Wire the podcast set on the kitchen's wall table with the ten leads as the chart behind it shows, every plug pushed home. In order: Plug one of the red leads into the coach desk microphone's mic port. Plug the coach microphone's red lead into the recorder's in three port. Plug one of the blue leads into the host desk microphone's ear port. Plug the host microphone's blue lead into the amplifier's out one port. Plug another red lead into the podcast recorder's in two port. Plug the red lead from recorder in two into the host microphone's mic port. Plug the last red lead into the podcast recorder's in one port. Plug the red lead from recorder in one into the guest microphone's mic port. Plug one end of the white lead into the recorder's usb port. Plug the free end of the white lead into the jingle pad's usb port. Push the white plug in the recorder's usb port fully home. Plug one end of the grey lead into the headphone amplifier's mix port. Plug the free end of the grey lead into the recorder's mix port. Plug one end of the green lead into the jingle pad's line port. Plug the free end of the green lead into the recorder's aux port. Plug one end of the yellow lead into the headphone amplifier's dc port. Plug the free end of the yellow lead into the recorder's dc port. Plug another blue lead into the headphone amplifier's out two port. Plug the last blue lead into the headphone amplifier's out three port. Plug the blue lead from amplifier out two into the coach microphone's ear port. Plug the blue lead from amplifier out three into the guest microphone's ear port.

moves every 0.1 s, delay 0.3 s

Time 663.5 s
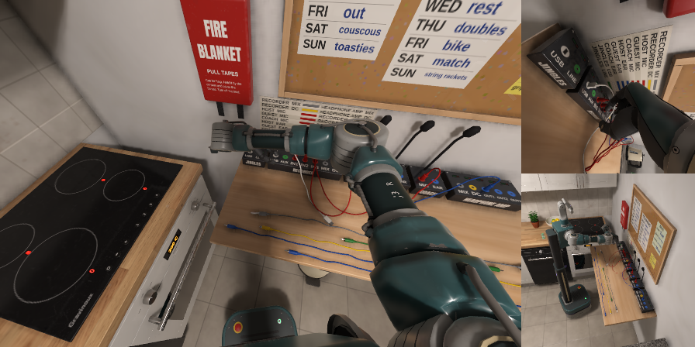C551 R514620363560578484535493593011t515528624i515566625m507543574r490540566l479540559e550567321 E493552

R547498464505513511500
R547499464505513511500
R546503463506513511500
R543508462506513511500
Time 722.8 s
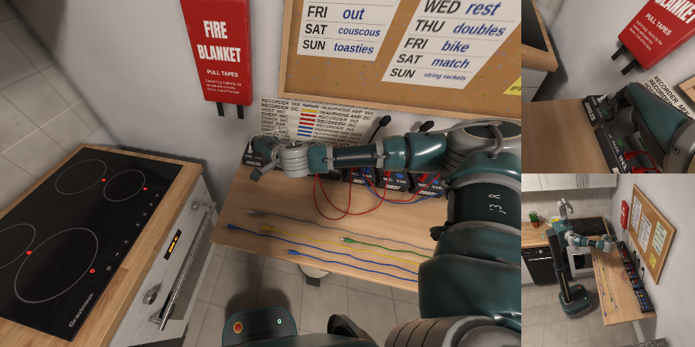C551 R503623364494594535446468578011t515528625i515565626m506543574r490540566l478539559e593554305 E493552

R505506506509489487500
R505505507508488487500
R505506506508488486500
R505505506509489486500
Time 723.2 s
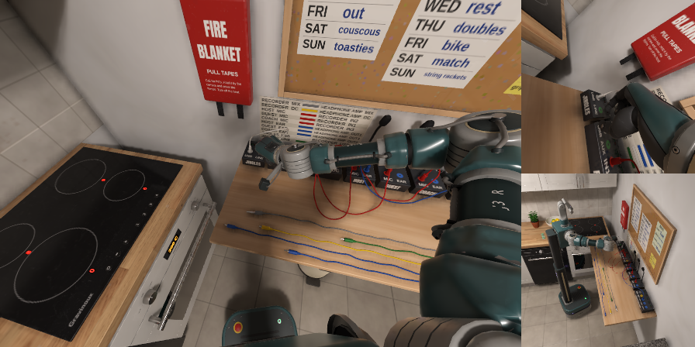C551 R506624366504589545430470565011t515528625i515565626m506543574r490540566l478539559e592552306 E493552

R505506506509489486500
R506506507509488487500e495496503
R506507506508488487500e495496503
R506506506508489487500e499499501
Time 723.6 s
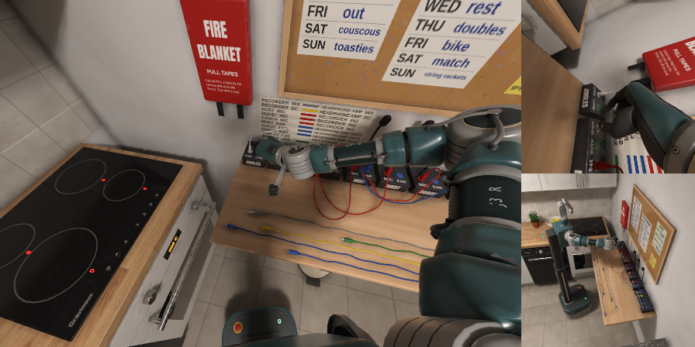C551 R509626370513581558414480548011t515528625i515565626m506543574r490540566l478539559e591550307 E493552

R506506506508489487500e500506500
R505505505508490488500e500506500
R504505504506492490500e500504500
R502502502504494493500e500501500
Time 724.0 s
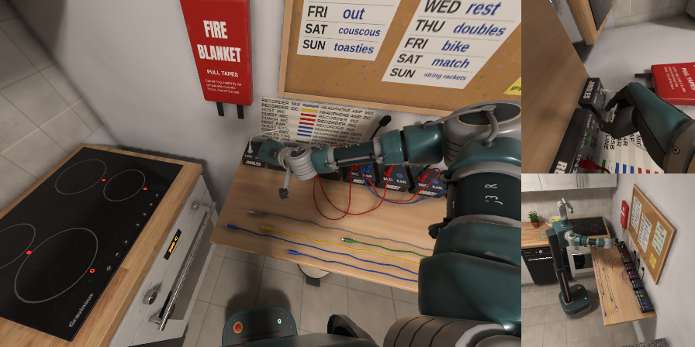C551 R512630374516571569405492531011t515528625i515565626m506543574r490540566l478539559e590550307 E493552

hold
hold
hold
R499500499
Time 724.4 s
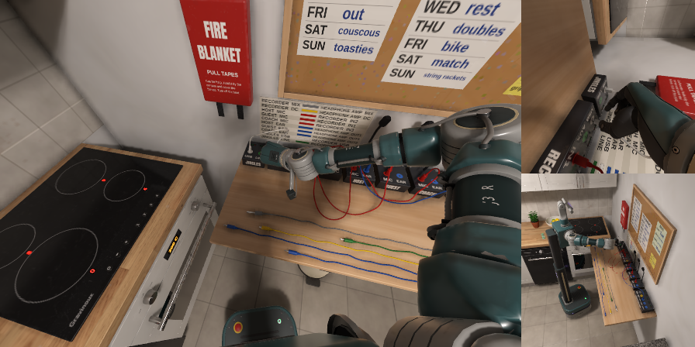C551 R513630376517564575402500522011t515528625i515565626m506543574r490540566l478539559e590550307 E493552

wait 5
R499499498
hold
hold
R499499499
hold
R499499500t500502499i500498499
R501502504t500502500i500498500
R503505509
R505509513
